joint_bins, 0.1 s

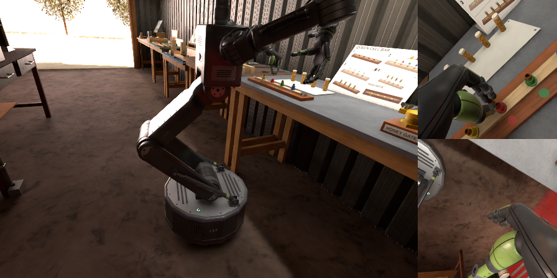R joints 128 48 -114 110 -56 115 -117, 288 -257 1011, -87 -17 -47, 50 -30 -81, 96, tips 15 -12 123, 21 106 124, 4 106 125, -13 107 122, -28 104 102. L joints 114 62 -109 135 -120 74 -101, 424 210 914, 5 0 -100, -100 -2 -5, 5, tips 15 -37 125, 24 -56 126, 7 -58 125, -10 -40 63, -21 -40 57. Torso joints 311. Base. Camera -233 -1052 1132, 19 87 -45, 98 -19 5

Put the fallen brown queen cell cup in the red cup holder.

128 128 128 128 128 128 128 255 128 128 128 128 128 128 128 128 128 128 128 128 128 128 128 124 134 127 130 122 122 129 0 128 128 128 128 128 128 128 128 128 128 128 128 128 128 128 128 128 128 128
